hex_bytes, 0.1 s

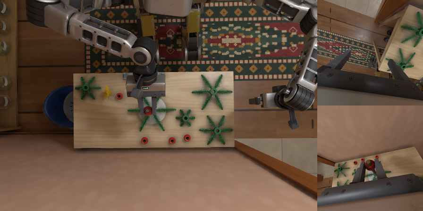R -53 777 -6, 1 67 -74, -100 0 -1, 27. L 379 914 29, 0 100 0, -100 0 -7, 110. Camera 1836, -3 100 1, 100 3 0

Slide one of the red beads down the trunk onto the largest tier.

73A8018B3800800800FFF800800800800800800000
